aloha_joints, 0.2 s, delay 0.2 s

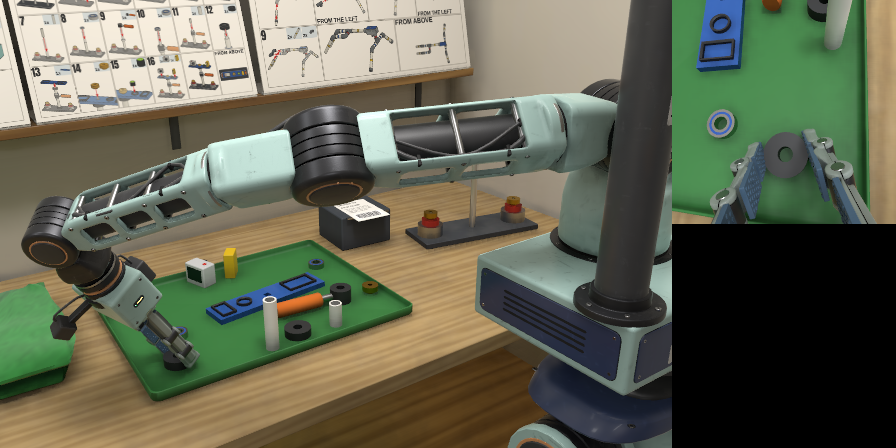R joints -74 87 -50 36 26 86 122, 424 457 31, 18 -50 -85, -94 -33 0, 41. Torso joints 439. Base. Camera -451 705 568, 79 -49 -36, -53 -85 -2
[-1.285, 1.525, -0.877, 0.627, 0.458, 1.497, 2.126, 0.30, 0.439, 0.000, 0.000, 0.000]

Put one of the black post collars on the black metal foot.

[-1.298, 1.493, -0.880, 0.669, 0.449, 1.488, 2.101, 0.22, 0.439, 0.000, 0.000, 0.000]
